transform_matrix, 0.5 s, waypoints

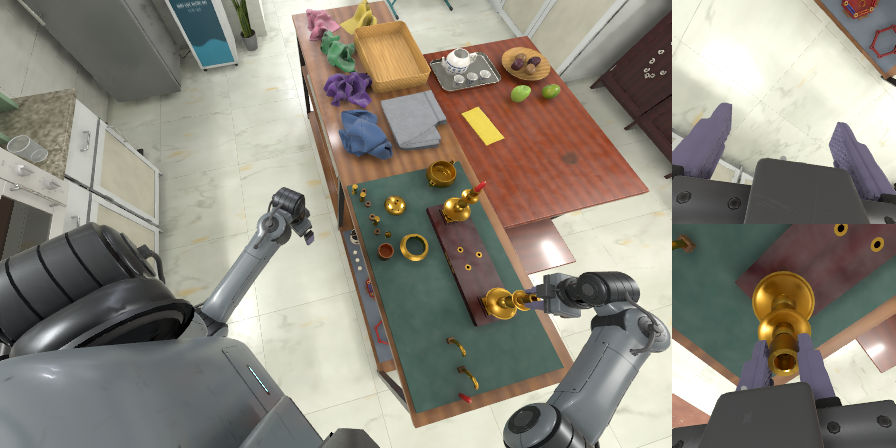R 634 -292 240, 0 0 -100, 87 50 0, 27. L 318 337 164, 0 0 -100, 0 -100 0, 94. Base. Camera 199 40 978, 25 26 -93, 72 -70 0
right matrix: -0.501 0.865 -0.002 0.634 0.865 0.501 -0.002 -0.292 -0.001 -0.003 -1.000 0.240; gripper: 0.027
left matrix: 1.000 0.000 0.000 0.318 0.000 -1.000 0.000 0.337 0.000 0.000 -1.000 0.164; gripper: 0.094
base: 0.000 0.000 0.000

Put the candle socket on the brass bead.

right matrix: 0.003 1.000 -0.004 0.635 1.000 -0.003 0.001 -0.292 0.001 -0.004 -1.000 0.238; gripper: 0.000
left matrix: 1.000 0.000 0.000 0.318 0.000 -1.000 0.000 0.338 0.000 0.000 -1.000 0.165
